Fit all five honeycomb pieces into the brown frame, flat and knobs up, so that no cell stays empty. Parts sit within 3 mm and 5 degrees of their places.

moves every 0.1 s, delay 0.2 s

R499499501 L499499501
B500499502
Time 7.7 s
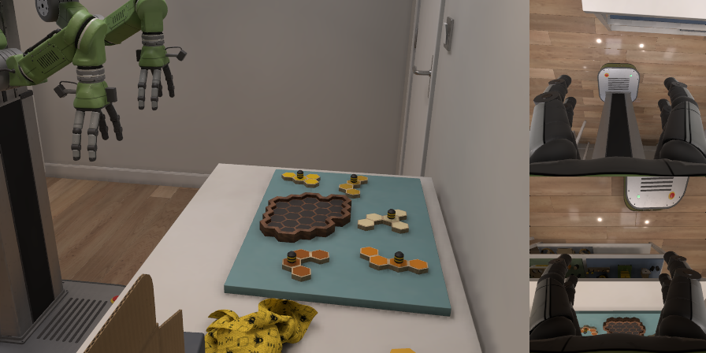C522 R400599548500600500515500599126t518426647i518574647m482574647r482426647e336563581 L420590623500600500485500401126t518574647i518426647m482426647r482574647e363550669

B500495508
L499500500 B499491516
B499486524
B499481531
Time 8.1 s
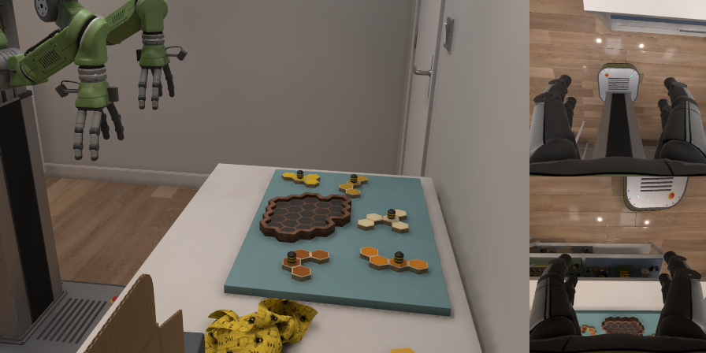C522 R401599548500600500513500599126t518426647i518574647m482574647r482426647e336563581 L420590624500600500487500401126t518574647i518426647m482426647r482574647e362550669

B499477538
B499473545
B499469552
B500466558
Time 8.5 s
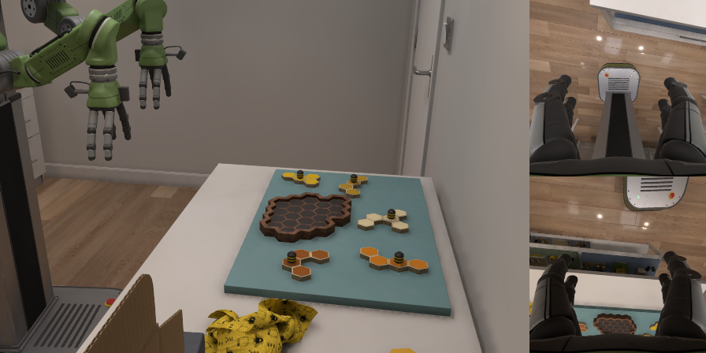C522 R408599548500600500503500600126t518426647i518574647m482574647r482426647e340563574 L419590625500600500497500400126t518574647i518426647m482426647r482574647e357550664

B500463563
B500460568
B499457572
B500455576
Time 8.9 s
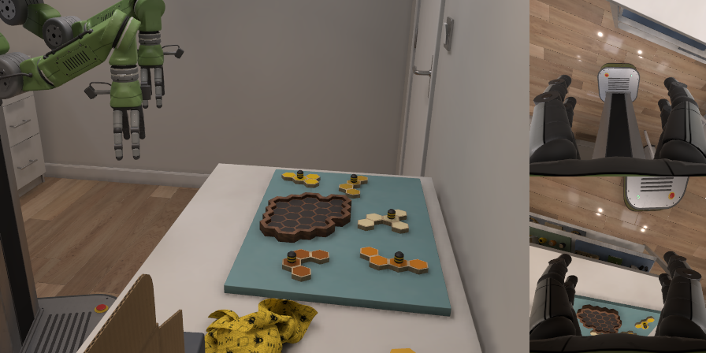C522 R420599549500600500485500599126t518426647i518574647m482574647r482426647e348563563 L417590627500600500515500401126t518574647i518426647m482426647r482574647e350550655

B500454578
R500500499 B500453579
B500452581
B500451582
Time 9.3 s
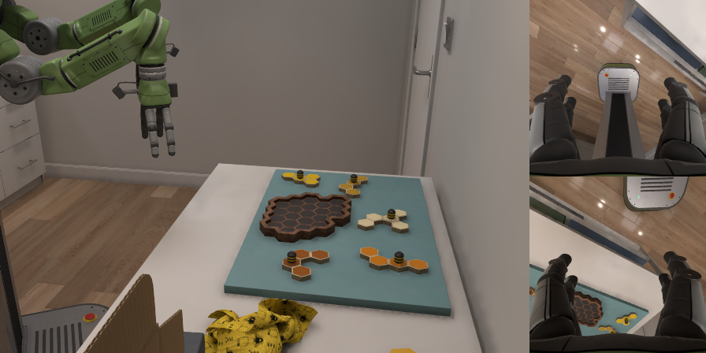C522 R435599554500600500462500592126t518426647i518574647m482574647r482426647e361563551 L414590629500600500538500407126t518574647i518426647m482426647r482574647e342550641

B500451582
B500453580
B500454578
B500455575
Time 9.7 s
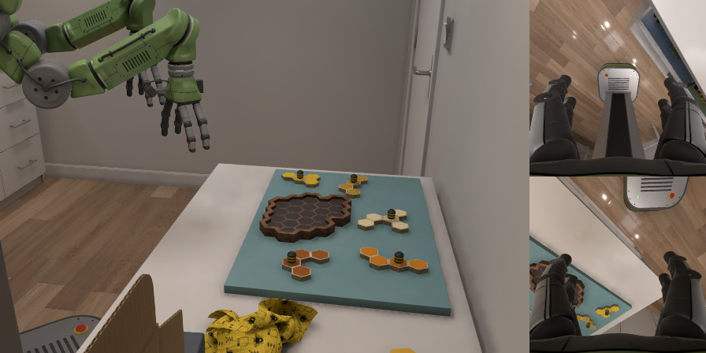C522 R449599563500600500440500580126t518426647i518574647m482574647r482426647e378563542 L410590630500600500560500420126t518574647i518426647m482426647r482574647e337550624

B500457573
B500460569
B499463563
B499465558
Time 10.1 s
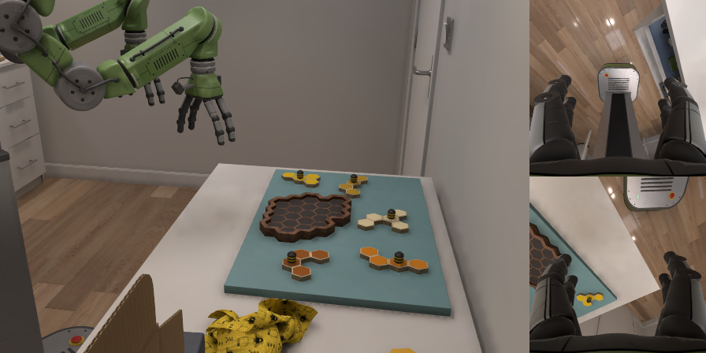C522 R460599574500600500423500564126t518426647i518574647m482574647r482426647e396563537 L406590630500600500577500436126t518574647i518426647m482426647r482574647e337550608

B499469553
B499472547
B499477539
B499481532
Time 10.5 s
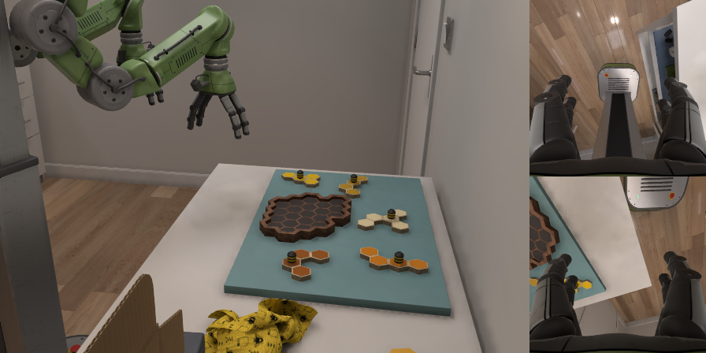C522 R466599584500600500413500550126t518426647i518574647m482574647r482426647e410563537 L404590630500600500587500450126t518574647i518426647m482426647r482574647e339550595

B499485525
B500490518
B500495510
hold
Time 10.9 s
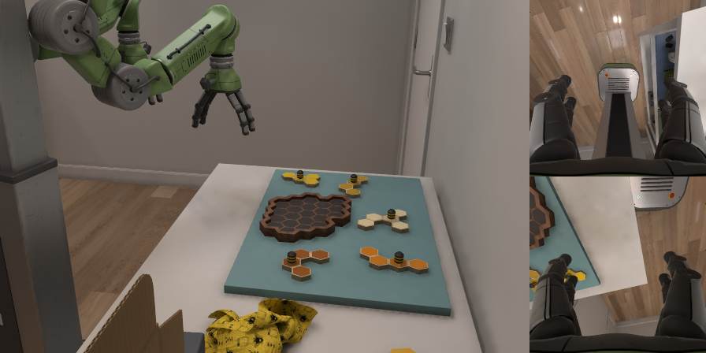C522 R469599590500600500409500542126t518426647i518574647m482574647r482426647e418563537 L402590630500600500591500458126t518574647i518426647m482426647r482574647e341550588

hold
hold
hold
hold
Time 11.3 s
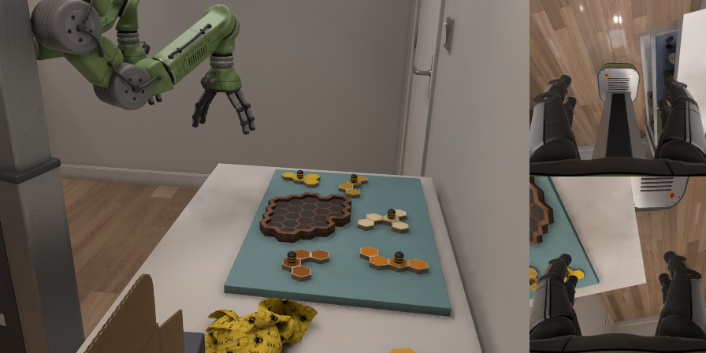C522 R469599591500600500409500541126t518426647i518574647m482574647r482426647e419563538 L402590630500600500591500459126t518574647i518426647m482426647r482574647e342550587

R506499500500496500500t500502500i500498500m500498500r500502500
R515499502500490500500t500508500i500492500m500492500r500508500e507492507 Le500501500
R533498505500479500500t500512500i500488500m500488500r500512500
R550498507500469500500t500511500i500489500m500489500r500511500
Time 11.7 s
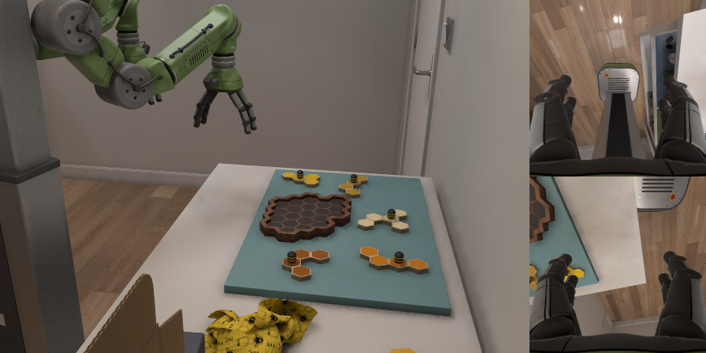C522 R471599591500600500407500536126t518428647i518572647m482572647r482428647e420562538 L402590630500600500591500459126t518574647i518426647m482426647r482574647e342550587

R561497509501463500500t500508499i500489499m500489499r500510499
R565496510501460499500t500505500i500489500m500489500r500511500
R560496509501462499500t500505500i500489500m500489500r500511500
R553496507501467499500t500506500i500488500m500488500r500512500
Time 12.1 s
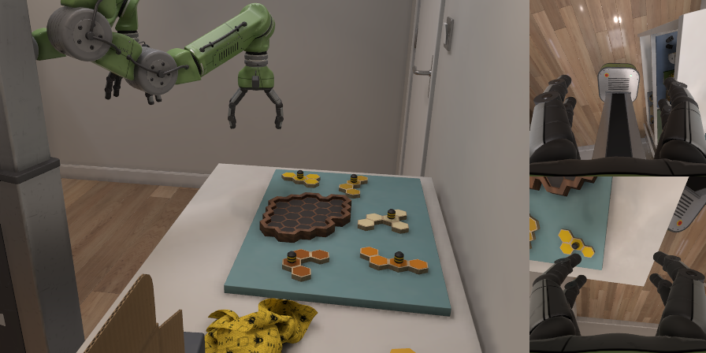C522 R493599595498600500401498489099t518442647i518557647m482557647r482443647e433557548 L402590630500600500591500459126t518574647i518426647m482426647r482574647e342550587

R540496505501475498500t500507500i500489500m500489500r500511500
R527496503501482498500t500508500i500488500m500488500r500511500
R514497502501489498500t500509500i500488500m500488500r500512500
R506499501500495498500t500509500i500488500m500488500r500512500
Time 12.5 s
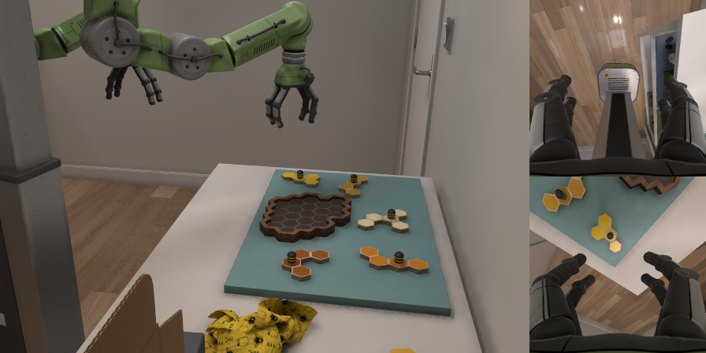C522 R515598598498600500415498447078t518449647i518543647m482543647r482457647e450550557 L402590630500600500591500459126t518574647i518426647m482426647r482574647e342550587

Rt500509500i500495500m500495500r500510500
Rt500510500i500495500m500495500r500505500
Rt500512500i500496500m500496500r500504500
Rt500503500i500494499m500494499r500506499
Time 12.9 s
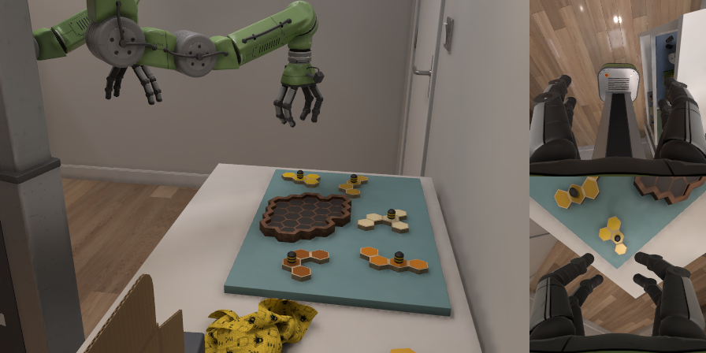C522 R518598599500600500419500441055t518461647i518532647m482532647r482469647e453549559 L402590630500600500591500459126t518574647i518426647m482426647r482574647e342550587

Rt500512497i500478494m500478494r500521494
Rt500504500i500499500m500499500r500499500
R498498499t500509498i500493498m500493498r500507498
R497497499t500498501i500510502m500510502r500490502
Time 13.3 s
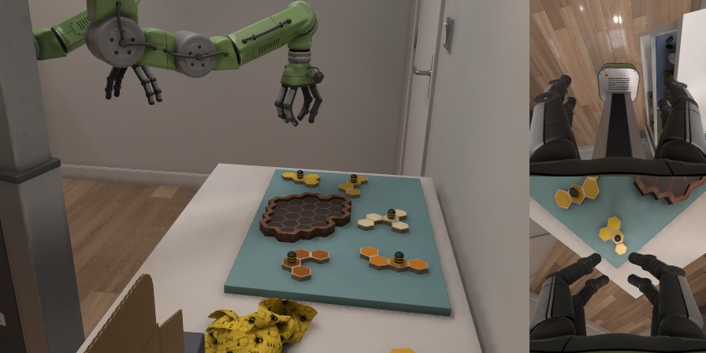C522 R518598599500600500419500441028t518474645i518518644m482518644r482482644e453549559 L402590630500600500591500459126t518574647i518426647m482426647r482574647e342550587

hold
hold
hold
hold
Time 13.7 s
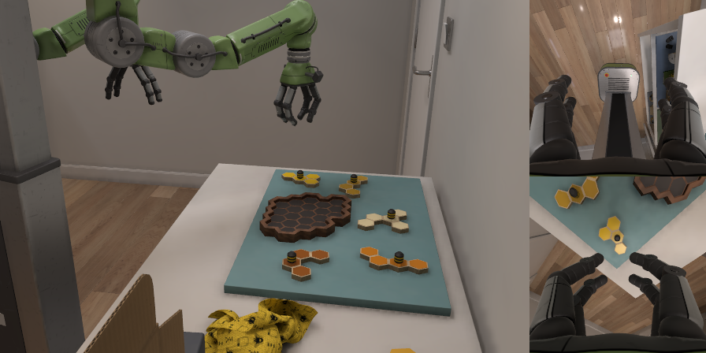C522 R517597598500600500419500441037t518473646i518526646m482526646r482474646e453549559 L402590630500600500591500459126t518574647i518426647m482426647r482574647e342550587

R499501500 L499501499
R499506500e501501500 L499506499e501506501
R499511499e500505500 L498512500e500510500
R498511499e500509500 L498512500e500510500
R498509499e501509500 L498510500e501510501
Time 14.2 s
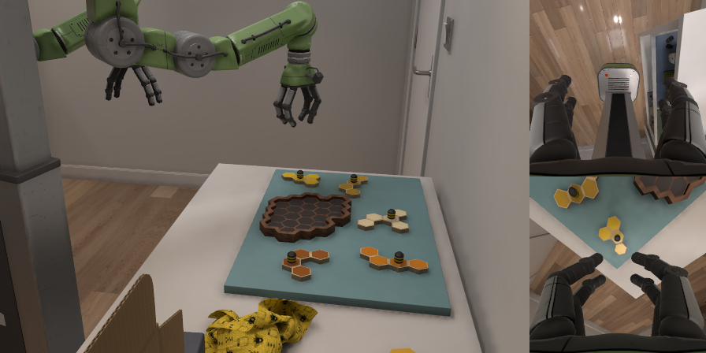C522 R518599599500600500419500441039t518472646i518527646m482527646r482473646e453549559 L402592630500600500591500459126t518574647i518426647m482426647r482574647e342551587

R498507500e501508501 L499507500e501509501
R498508499e501509501 L499508499e501509501
R499508499e501509501 L499509499e501509501
R499508499e501509501 L498509499e501509501
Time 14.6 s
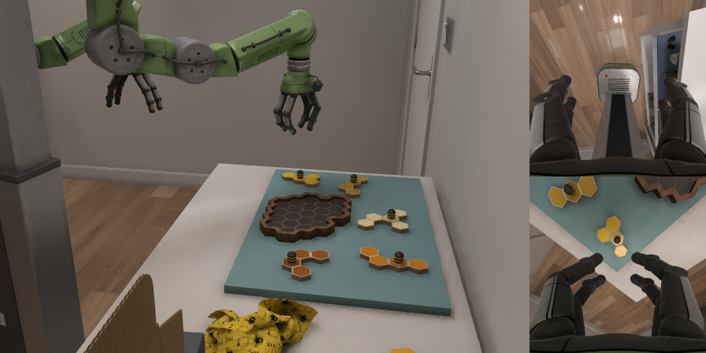C522 R517603598500600500419500441039t518472646i518527646m482527646r482473646e453553558 L402597630500600500591500459126t518574647i518426647m482426647r482574647e342556587

R499508500e501509501 L499508500e501508501
R498509500e501509501 L499508500e501508501
R498507500e501508501 L499507500e501508501
R499507499e501508501 L498508499e500508501
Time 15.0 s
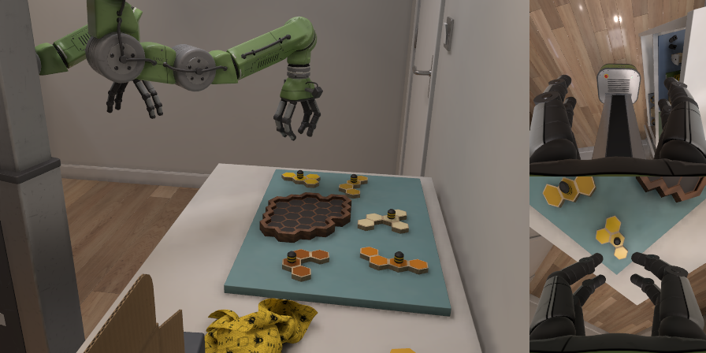C522 R518608598500600500419500441039t518472646i518527646m482527646r482473646e453557558 L402601630500600500591500459126t518574647i518426647m482426647r482574647e342560587

R499506499e501508501 L498507499e500508500
R498507499e501508501 L499508499e501509501
R498508500e501509501 L499509500e501509501
R499509500e501509501 L498509500e501509501
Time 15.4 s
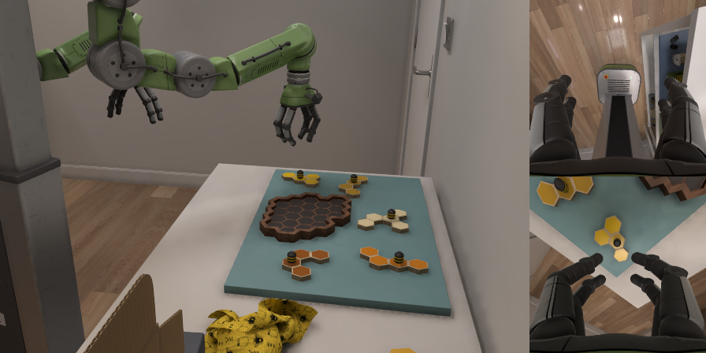C522 R518612598500600500419500441039t518472646i518527646m482527646r482473646e453562558 L402605630500600500591500459126t518574647i518426647m482426647r482574647e342565587

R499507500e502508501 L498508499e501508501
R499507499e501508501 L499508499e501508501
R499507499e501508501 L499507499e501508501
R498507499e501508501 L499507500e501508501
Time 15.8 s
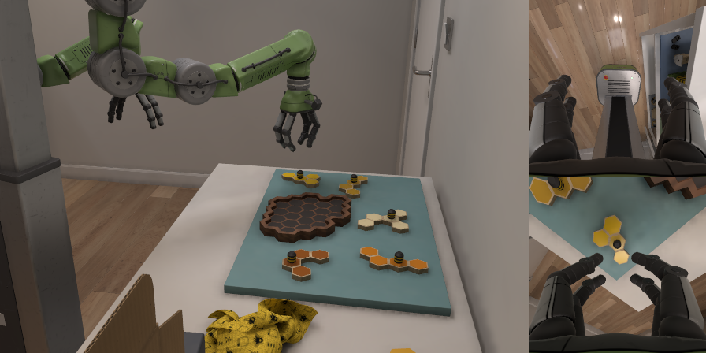C522 R517615599500600500419500441039t518472646i518527646m482527646r482473646e453565558 L402608630500600500591500459126t518574647i518426647m482426647r482574647e342568587

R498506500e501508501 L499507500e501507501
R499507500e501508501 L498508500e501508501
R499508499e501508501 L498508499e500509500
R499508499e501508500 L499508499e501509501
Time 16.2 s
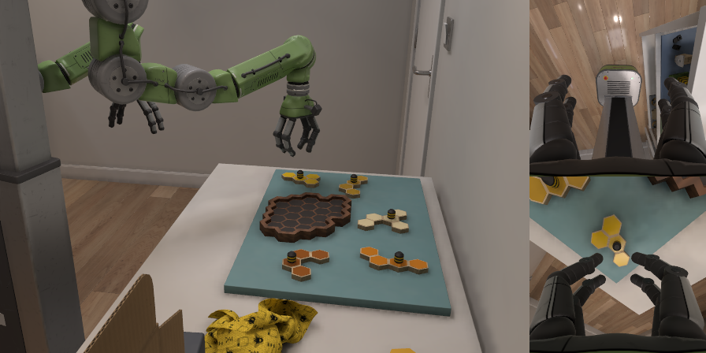C522 R517619599500600500419500441039t518472646i518527646m482527646r482473646e453569558 L402612630500600500591500459126t518574647i518426647m482426647r482574647e342571587

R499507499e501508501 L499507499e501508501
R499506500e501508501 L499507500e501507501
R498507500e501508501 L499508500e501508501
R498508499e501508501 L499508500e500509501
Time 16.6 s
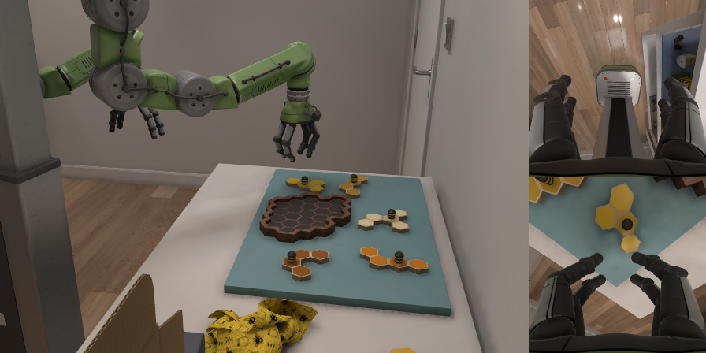C522 R518623598500600500419500441039t518472646i518527646m482527646r482473646e453573558 L402616630500600500591500459126t518574647i518426647m482426647r482574647e342576587

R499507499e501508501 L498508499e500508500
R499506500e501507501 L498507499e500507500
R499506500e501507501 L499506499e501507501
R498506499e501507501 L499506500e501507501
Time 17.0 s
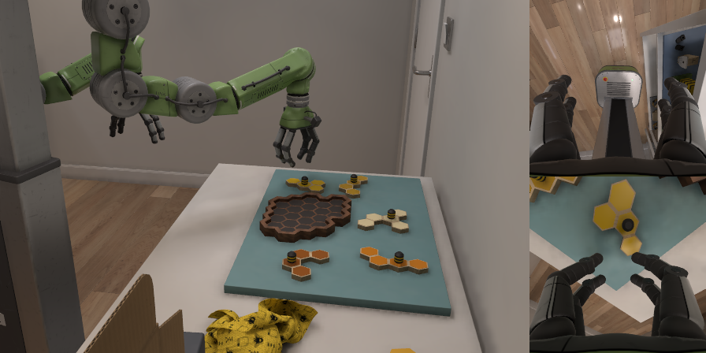C522 R518626598500600500419500441039t518472646i518527646m482527646r482473646e453576558 L402619630500600500591500459126t518574647i518426647m482426647r482574647e342579587

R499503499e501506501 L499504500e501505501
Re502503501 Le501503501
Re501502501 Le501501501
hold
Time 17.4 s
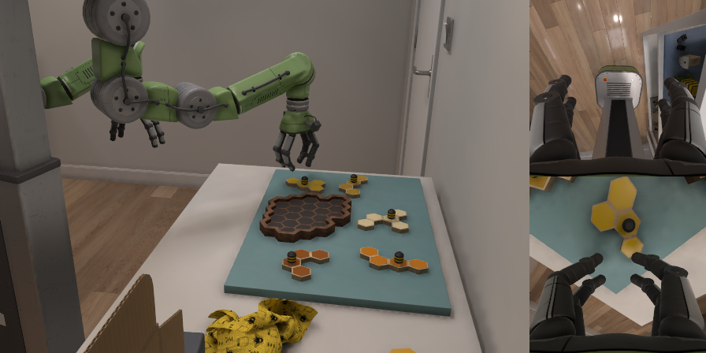C522 R517629598500600500419500441039t518472646i518527646m482527646r482473646e453579558 L402622630500600500591500459126t518574647i518426647m482426647r482574647e342581587

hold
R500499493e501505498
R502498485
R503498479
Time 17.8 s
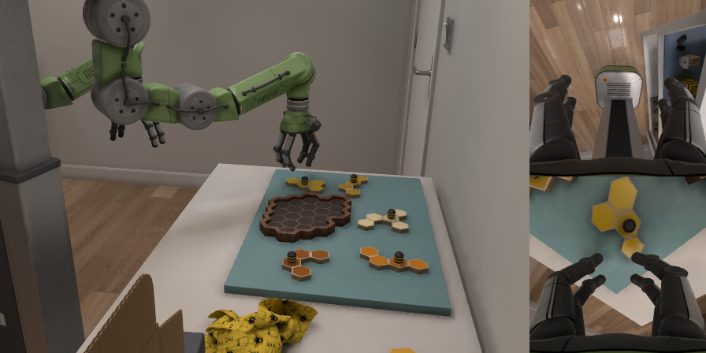C522 R518629598500600500419500441039t518472646i518527646m482527646r482473646e453579558 L402622630500600500591500459126t518574647i518426647m482426647r482574647e342582587

R504498476
R502499482
R501498490
R500499496500500500500
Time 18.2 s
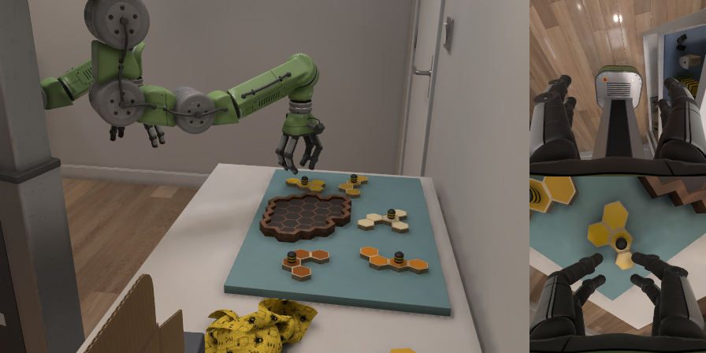C522 R520628589500600500419500441039t518472646i518527646m482527646r482473646e452581554 L402622630500600500591500459126t518574647i518426647m482426647r482574647e342582587

R499501499
R499501500
R499500500
hold
